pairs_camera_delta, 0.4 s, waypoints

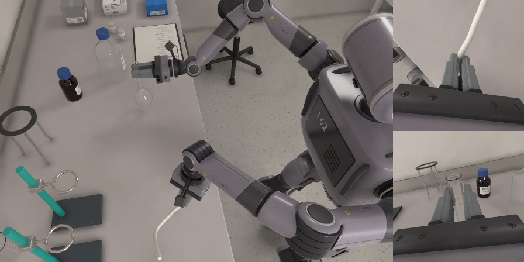R -219 -213 1088, -99 9 -5, -10 -80 60, 21. L -33 196 879, -18 66 73, -85 -48 23, 8. Camera 951, -1 -59 -80

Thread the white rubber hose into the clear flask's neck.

R: position x=+54 y=+49 z=-40 rotation rx=-0.1 ry=-10.6 rz=-13.6 grip=-21 | L: position x=-1 y=-53 z=-27 rotation rx=-9.7 ry=-1.6 rz=+22.8 grip=-8
